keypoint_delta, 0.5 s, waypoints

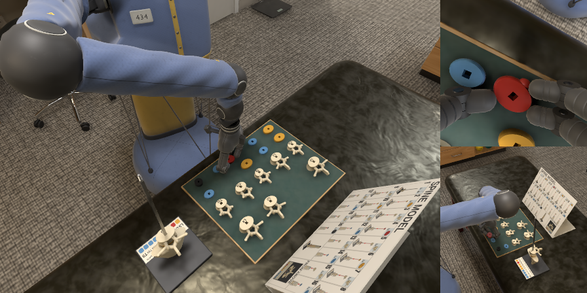R 12 868 603, 0 100 0, 41 0 91, 32, tips 0 -30 159, 15 25 160, -15 25 160. Base. Camera 1551, -2 79 61, 100 3 0

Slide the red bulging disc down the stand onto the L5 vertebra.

R500480501507499513494500484t500504498i500497499m500497499 B500500500
